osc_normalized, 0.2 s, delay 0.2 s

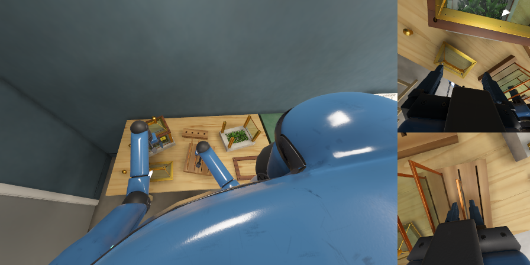R 403 -231 89, 19 -14 -97, -60 -80 0, 27. L 531 50 218, 0 0 -100, 0 -100 0, 94. Base. Camera 92 -32 957, 48 -25 -84, -46 -89 0

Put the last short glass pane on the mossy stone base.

[0.000, 0.000, -0.003, 0.000, 0.000, 0.000, 0.94, 0.000, 0.000, 0.000, 0.000, 0.000, 0.000, -1.00, 0.000, 0.000, 0.000]
